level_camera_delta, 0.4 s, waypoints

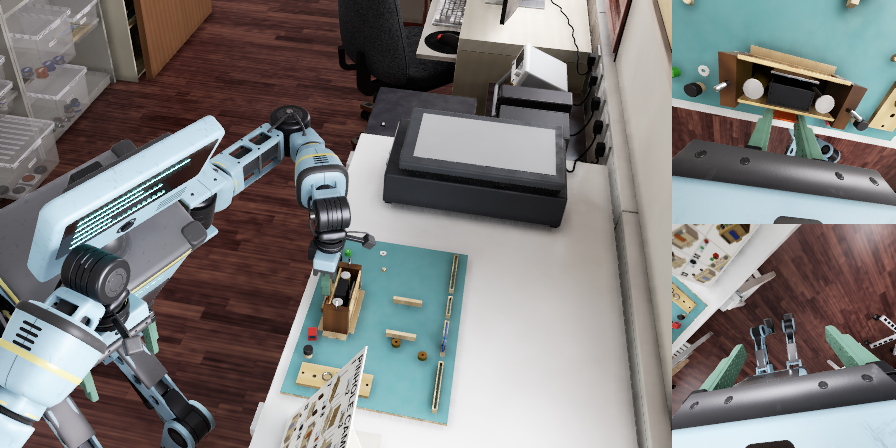R -326 924 732, 0 100 0, -62 0 -79, 110. L -2 1173 1173, -3 100 0, -22 0 -98, 30. Base. Camera 1257, 1 65 76, 100 -1 0

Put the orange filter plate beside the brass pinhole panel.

L500506500500500501494
